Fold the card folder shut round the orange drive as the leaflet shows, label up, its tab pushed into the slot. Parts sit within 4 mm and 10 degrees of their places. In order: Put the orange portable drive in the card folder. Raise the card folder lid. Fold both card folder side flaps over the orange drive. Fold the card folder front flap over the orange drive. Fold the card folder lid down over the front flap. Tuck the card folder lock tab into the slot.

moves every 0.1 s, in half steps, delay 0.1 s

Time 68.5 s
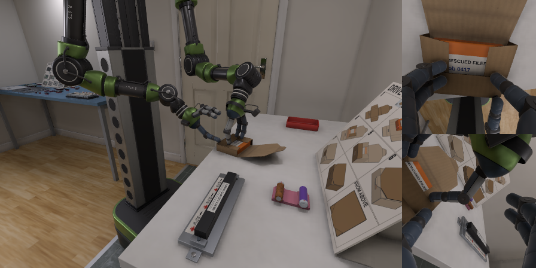C523 R513565417579513441491406468101t500440645i512558647m488558647e385515435 L531578424498600503437501422060t500538645i512461647m488462646e494516507

L499478502
L506458496499500497500t500504501
Rt500495500 L514444489496500494500
Rt500493499 L514454489t500501500
R498504499t500492499 Lt500498500
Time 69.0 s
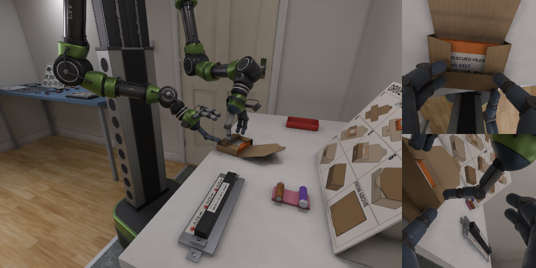C523 R512567417580513441491406467094t500446646i512558647m488558647e386515435 L532573423500600502437501422064t500543646i512461647m488462646e494516507

Rt500490499 L503488497t500497499
Rt500489498
Rt500488498
Rt500488498
Rt500487498
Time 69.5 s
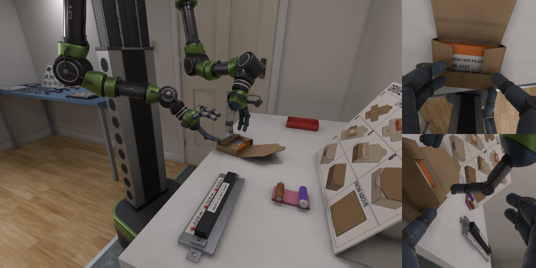C523 R512567417580513441491406467095t500445646i512558647m488558647e385515435 L533570422501600501437502422061t500540645i512461647m488462646e494516506

Rt500486497
Rt500486497 L501500503
Rt500485497
Rt500485496
Rt500484496
Rt500484496
Rt500483496
hold
Rt500482495
L515496500495498502500t500508500i500492500m500492500
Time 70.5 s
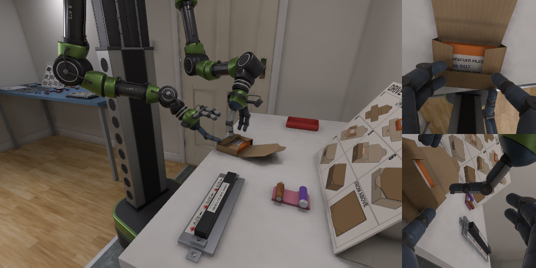C523 R512566417580513441491406467097t500444646i512558647m488558647e386515435 L533570422501600502437502422061t500540645i512461647m488462646e494516506

Rt500481495 L545490498483492508500t500515500i500486500m500485500
Rt500481495 L578484493469486515500t500513500
Rt500481495 L605482489458480521500t500508500
L621488483448476525500m500497500
Rt500480495 L628496478441472529500
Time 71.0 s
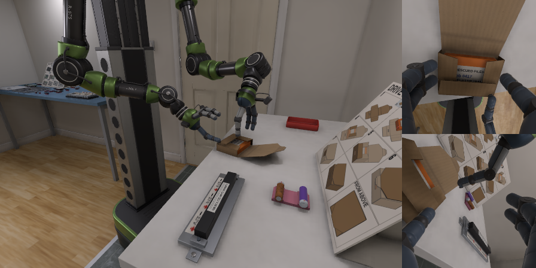C523 R513566417580512441490406468098t500443646i512558647m488558647e386515435 L541568421495599489442488420088t500553645i512449647m488448646e498515506

Rt500480494 L625506474436470531500i500499500
Rt500479494 L614516474435470533500
L596526476436470531500
Rt500479494 L574532480439470530500
L550536485444470528500
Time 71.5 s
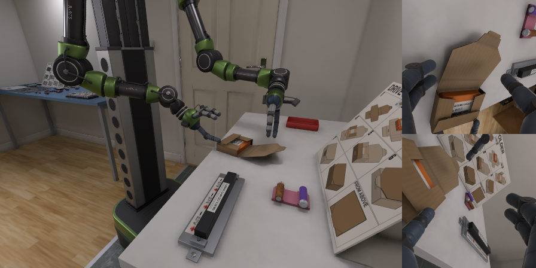C523 R513566417580512441491406468098t500443646i512558647m488558647e385515435 L564570415481584449463446424090t500554646i512447647m488447646e512511504

Rt500478494 L530534491452474525500
L508528486464480517500
Rt500478493 L487520475478488510500
Rt500478493 L472508464
L464496462
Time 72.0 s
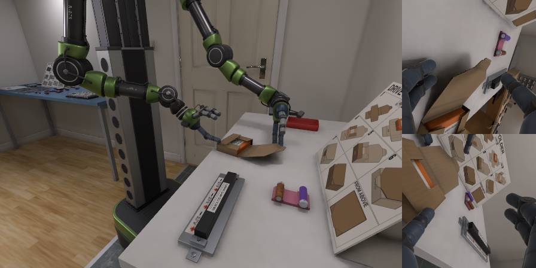C523 R513566417580512441491406468099t500442646i512558647m488558647e385515435 L569575411480562424484421441090t500554646i512447647m488447646e523506501

Rt500477493 L465478471497504501500
L469458486493514501500
L464442502490526502500
Rt500477493 L455432513488540503500
L438432516489548506500
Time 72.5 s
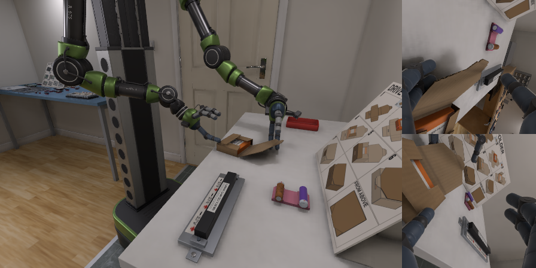C523 R513566417580512441491406468099t500442646i512558647m488558647e385515435 L563571406476558423482419444090t500554646i512447647m488446646e519508500

Rt500476493 L425436513489554506500
L413446503490556509500
L406458496492558508500m500502501
L407474498495552507500
L414488506497542503500
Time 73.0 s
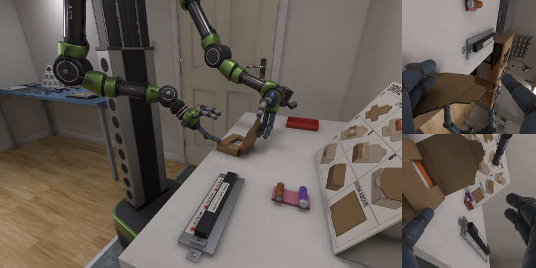C523 R513566417580512441491406468099t500441646i512558647m488558647e385515435 L549559408449552432469414459090t500554646i512447647m488446646e520506498

Rt500476492 L431502518
L450512530499510502500m500501500
L465522535500496500500
L479526537503486499500
L485532535503478497500
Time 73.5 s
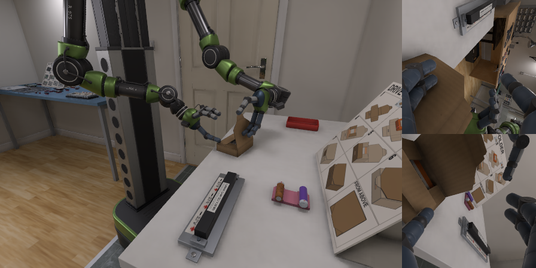C523 R513566417580512441491406468100t500441646i512558647m488558647e385515435 L536559411437550441463414466089t500554646i512447647m488449647e516508498

L489532530506474496500
L488532527507476494500m500496499
L483528523509478495500m500495499
L480526522507482494500m500494499
L479520519506484496500m500493499
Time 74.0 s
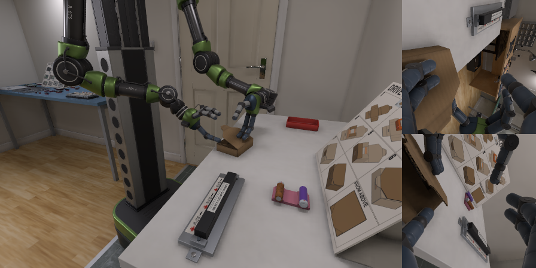C523 R513566417580512441490406468100t500441646i512558647m488558647e385515435 L533564416447554435466416459088t500554646i512447647m488451647e505514507

L482518516503488497500
R497512501501500503500 L489516510m500495500
R496508500 L493520506m500495500
R496498498 L497524503
R490490498 L495526502m500492500
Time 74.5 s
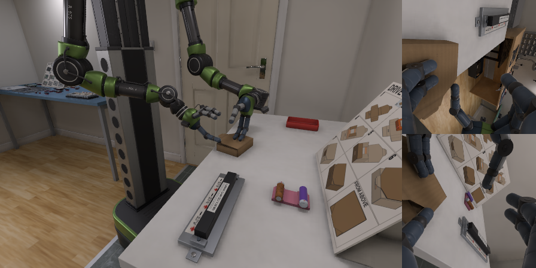C523 R513565417580512441491406468100t500441645i512558647m488558647e386515435 L530568419454557432467418453087t500554646i512449647m488450646e499516512

R485486495 Li500495500m500489500
R474488508498500505500t500482493 Li500492499m500487499
R469496530490500513500t500487495 Li500490499m500485499
R476502559481500522500t500492497 Li500488499m500483499
R494504587473500527500t500510504 Li500486499m500481499
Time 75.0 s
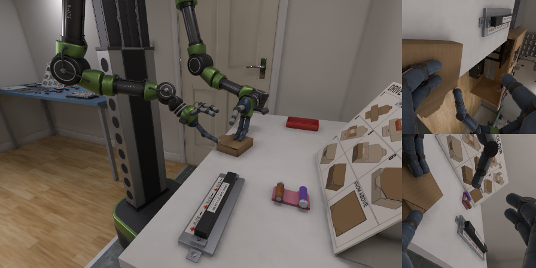C523 R511563417580513441492406468114t500427642i512558647m488558647e383514434 L531569419455558432467419452082t500554646i512455647m488454647e499516512

R518508602472500529500t500518506 Li500485499m500480498
R541512605472500529500t500518505 Li500484499m500480498
R545512587477500523500 Li500483498m500479498
R534508557t500505501 Li500482498m500478497
Li500481498m500477497
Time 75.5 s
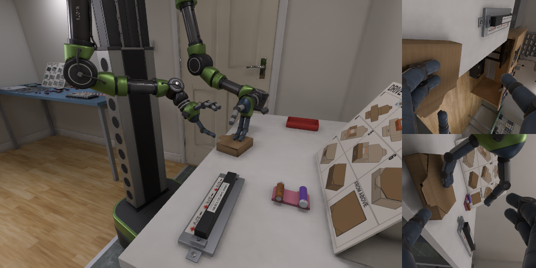C523 R512565433577516438509402485103t500438645i512558647m488558647e397517431 L531569419455558433467419452084t500554646i512453647m488453647e499516512

R507500510498500504500 Li500480497m500476497
Li500479497m500475496
R500500500 L494518499i500479497m500474496
Li500478497m500474496
R504502495 L496522500i500478496m500473495
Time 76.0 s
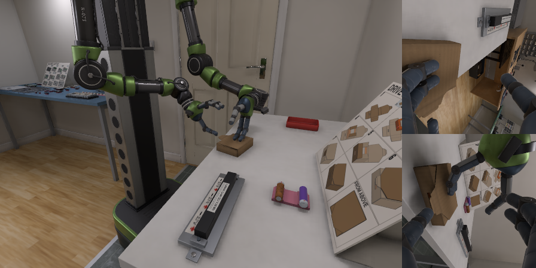C523 R515565439576517438513401489100t500441645i512558647m488558647e401518432 L530569419455558433467419452086t500554646i512451647m488451647e499516512

R511502490 L496526500i500477496m500473495
R518502484 L496528500i500477496m500472495
R523500482 L493530501i500476495m500471494
R523500482499500497500 L493532501i500475495
R520502485497500497500 L490532502i500474495m500469494
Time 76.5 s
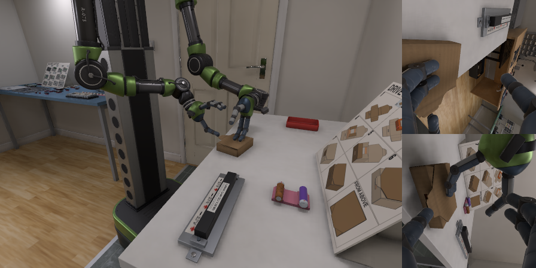C523 R517566437576517438513401489100t500441645i512558647m488558647e402518433 L531569419455558432467419452085t500554646i512452647m488452647e499516512

R516502488496500494500 L489530504i500472494m500468493
R516502488494500493500 L487530505i500471494m500467493
R517502486494500493500t500504501 L486530507i500470494m500466493
R517500486 Li500469493m500465492
R513494490t500510502 L487530505m500464492
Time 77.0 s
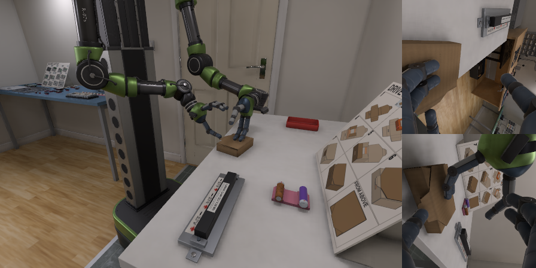C523 R519566435577515437511401491108t500433643i512558647m488558647e403518434 L531569419455558432465419453085t500554646i512452647m488452647e499516512

R506488496494500493500t500513503 L489528504i500468493m500463491
R503484497t500515504 L490528502i500467492m500462491
R507482494t500518504 Li500466492
R511484490494500493500t500519504 L492528503m500462490
R516488488494500493500t500519503 L492528503i500466491m500462490
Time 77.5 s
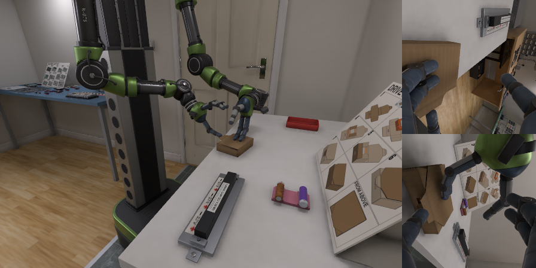C523 R519565435577513437510401492104t500436645i512558647m488558647e403518434 L531568419455558432465419453086t500554646i512450647m488451647e499516512

R517498486494500493500 Li500466491m500462489
R514504489t500508501 Li500465491m500462489
R510508493t500503501 Lm500461489
R506508496t500499500 Li500465490
R503506499t500495500 Li500465490
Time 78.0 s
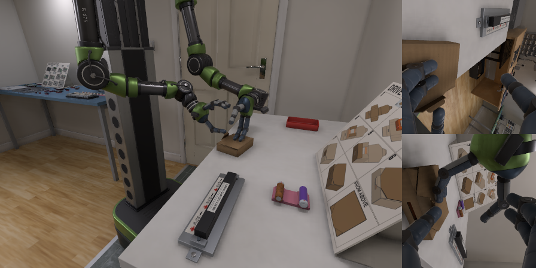C523 R521564433577509437507400494088t500452647i512558647m488558647e404518434 L530568419455558432466419453087t500554646i512449647m488450647e499516512

R499504502t500493499 Li500464490m500461488
R490502509t500492499 L494528504
R479498517501500503500t500493499 L494526504i500464489
R476490520503500503500t500494499 L495524502i500464489m500461488
R485476515506500507500t500496499 L497524503i500464489m500461488
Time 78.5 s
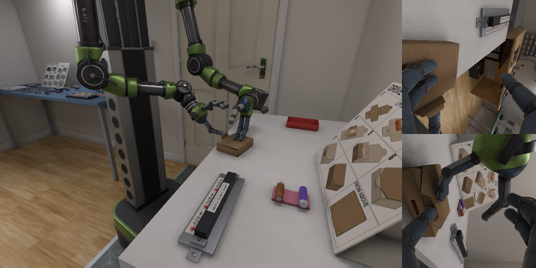C523 R520564434577509437507400494097t500444646i512558647m488558647e403518434 L530568418455558432466419453088t500554646i512448647m488449647e499516512

R493474506506500507500
R501480503
hold
Rt500501500 Li500466490
hold
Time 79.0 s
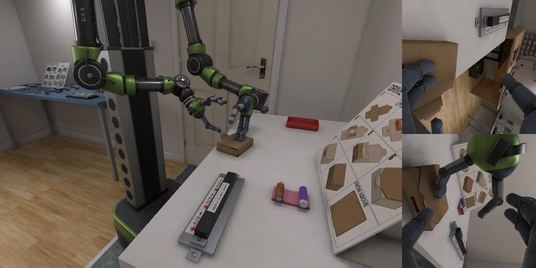C523 R517561436577514438510401491101t500440645i512558647m488558647e401518433 L530568418455558432467418453090t500554646i512446646m488447646e499516512

Lm500464489
hold
hold
Li500467491
R505502498
R508502497
Lm500465489
Li500468491
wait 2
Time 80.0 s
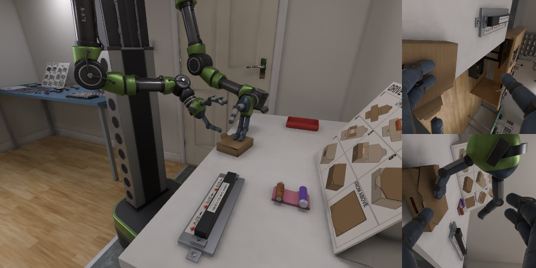C523 R518561436577514437510401491100t500441645i512558647m488558647e402518433 L530568418455558432467418453091t500554646i512446646m488446646e499516512

R502504501498502499500
R502506501 Lm500465490
R504508500 Lm500466490
R508506497498500499500 Li500469492
R509508495
R509510495
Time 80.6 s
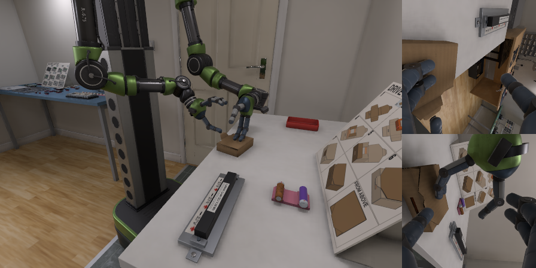C523 R518561436576512437510401492100t500441645i512558647m488558647e402518433 L530568418455558432467418453091t500554646i512446646m488446646e499516512

R507510494
R507510494
R506508496t500499500
R506506496
Li500470492
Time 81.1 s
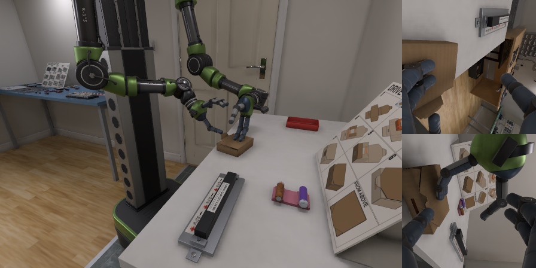C523 R519563435577512437509401492099t500442645i512558647m488558647e403518434 L530568418455557432467418453091t500554646i512446647m488446646e499516512

Lm500467490
hold
hold
Lm500467491
hold
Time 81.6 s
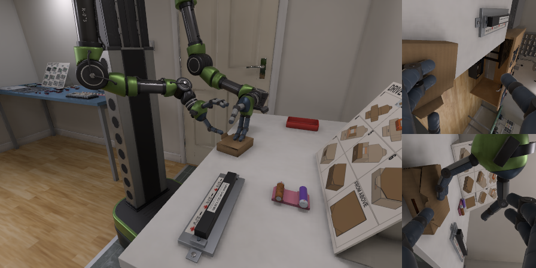C523 R519563435577512437510401492099t500441645i512558647m488558647e403518434 L530568418455558432467418453091t500554646i512446646m488447646e499516512

R505502498500500500500
R507504494t500498500
R510504493502500501500 Li500471493
R513506490 Lm500467491
R513506490503500503500
R516506489503500503500 Lm500467491
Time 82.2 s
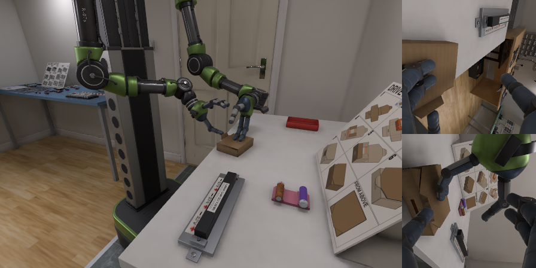C523 R520563434577513437510401491100t500440645i512558647m488558647e403518434 L530568418455558432467418453090t500554646i512447647m488447647e499516512

R513504490503500503500
Rt500499500
Rt500499500
hold
hold
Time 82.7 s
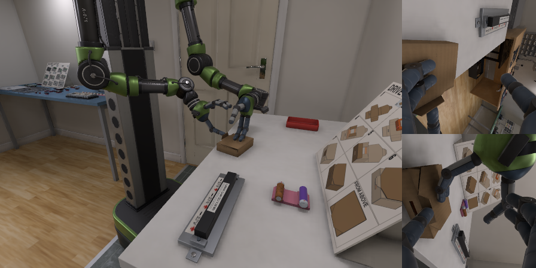C523 R522564433576516437512401490100t500441646i512558647m488558647e404518435 L530568418455558432467418453090t500554646i512447647m488447647e499516512

hold
hold
R506504496501500503500
R509506495
hold
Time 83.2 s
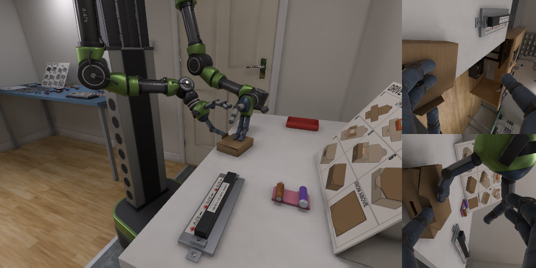C523 R522564433576516437512401490100t500441646i512558647m488558647e404518435 L530568418455558432467418453090t500554646i512447647m488447647e499516512

R506506496
R503504499 Li500471492m500467490
R497504503
R488500512
R479496519499500497500
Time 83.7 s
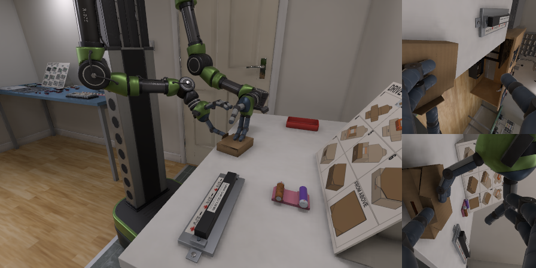C523 R522564433576517437513401489100t500441646i512558647m488558647e404518435 L530568418455558432466418453090t500554646i512447647m488447647e499516512

R479484519497500497500t500498499
R485476515495500496500t500499499
R492478508t500501500
hold
hold
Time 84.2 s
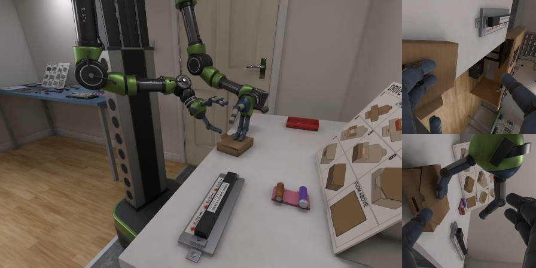C523 R518561436576514437511401491101t500440645i512558647m488558647e402518433 L530568418455558432467418453090t500554646i512447647m488447647e499516512

hold
hold
hold
R520500485503500503500
R534500473505500504500
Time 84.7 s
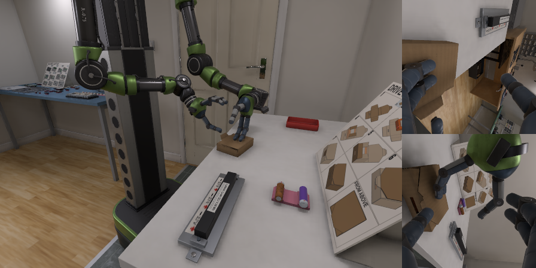C523 R518561436576514437511401491100t500441645i512558647m488558647e402518433 L530568418455558432467418453090t500554646i512447647m488447647e499516512

R531512474508500508500
R517526486507500510500 Li500471492
R503534499
R496536505
R493534506
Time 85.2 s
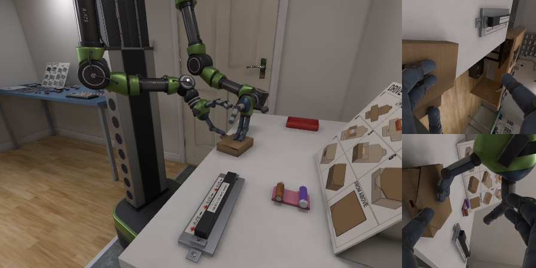C523 R522564433576520438515402488099t500442646i512558647m488558647e404518435 L530568418455558432467418453090t500554646i512447647m488447647e499516512

R496530505502500501500
R500528500t500497499
R506524496t500495499
R513518490
R516514489
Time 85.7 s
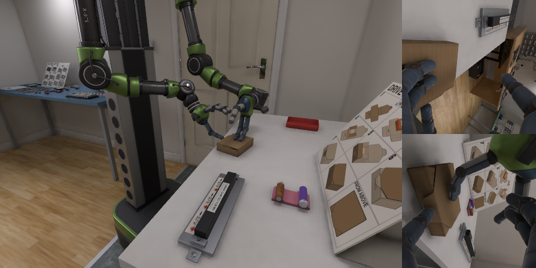C523 R521569434576520438516402487099t500442645i512558647m488558647e405518435 L530568418455558432466418453090t500554646i512447647m488447647e499516512

R516508488 Lm500466490
R514506489
hold
R506502496 Li500472493
R496500505
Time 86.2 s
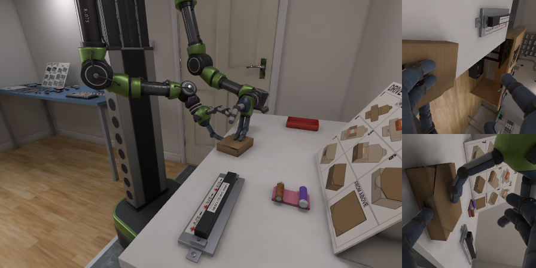C523 R523570432575521438516402486101t500440645i512558647m488558647e406519436 L530568418455558432466418453090t500554646i512447647m488447647e499516512

R485498515
R471490527
R461482533t500501500
R469482526
hold
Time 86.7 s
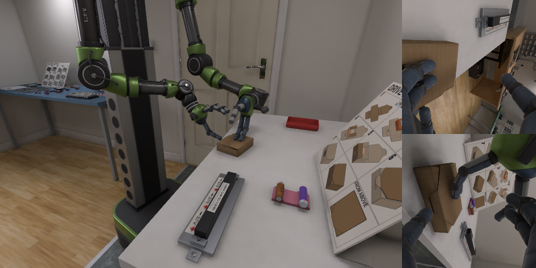C523 R518569436575521438516402487101t500440645i512558647m488558647e404518435 L530568418455558432467418453090t500554646i512447647m488447647e499516512

hold
R499500502
hold
hold
R492486499 L490508498
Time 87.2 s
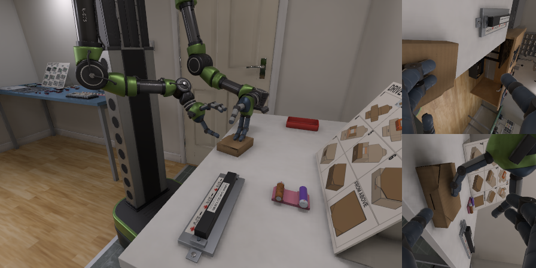C523 R517568437576520438516402487100t500440645i512558647m488558647e403518433 L530568418455558432467418453090t500554646i512447647m488447647e499516512

R481470498 L486490492
R468452499 L486466492
R459440499 L491444500
R452434501 L506426527i500484495m500478492
R452432501 L519410550i500501500m500491496
